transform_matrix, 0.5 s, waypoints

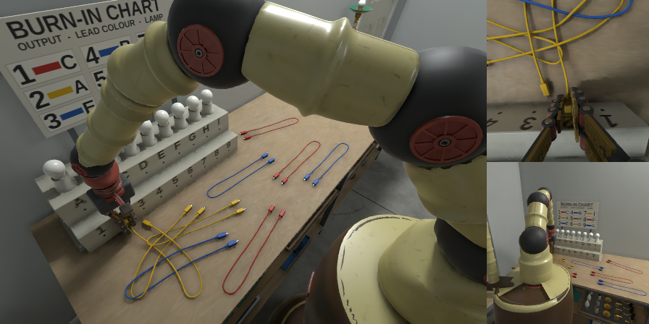R 736 70 45, 5 -1 -100, 29 96 1, 12. Base. Camera 279 290 688, 28 -66 -70, -91 -41 2
matrix: -0.955 0.290 0.055 0.736 0.290 0.957 -0.009 0.070 -0.055 0.007 -0.998 0.045; gripper: 0.012
base: 0.000 0.000 0.000

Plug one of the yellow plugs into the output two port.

matrix: -0.956 0.290 0.054 0.733 0.290 0.957 -0.009 0.069 -0.055 0.007 -0.998 0.043; gripper: 0.000
